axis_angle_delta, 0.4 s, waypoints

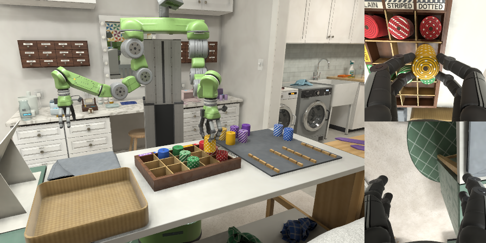R 178 -558 176, 0 0 -100, 100 1 0, 126, tips 18 -74 147, 18 74 147, -18 74 147, -18 -74 147. L 562 136 163, -1 1 -100, 96 26 -1, 35, tips 19 26 145, 18 -25 146, -18 -25 146, -18 26 146. Base. Camera 1569 -197 535, -94 19 -27, 20 98 -1

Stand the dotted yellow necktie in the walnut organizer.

right position: 0.0 0.0 0.0; rotation: -0.89 -0.35 0.28 0.2; thumb: 0.0 0.0 0.0; index: 0.0 0.0 0.0; middle: 0.0 0.0 0.0; ring: 0.0 0.0 0.0
left position: 1.1 -1.5 -1.2; rotation: -0.54 -0.84 0.03 0.9; gripper: 2.0; thumb: 0.0 -0.7 -0.2; index: 0.0 1.1 -0.3; middle: 0.0 1.2 -0.4; ring: 0.0 -1.2 -0.3
base: 0.0 0.0 0.0
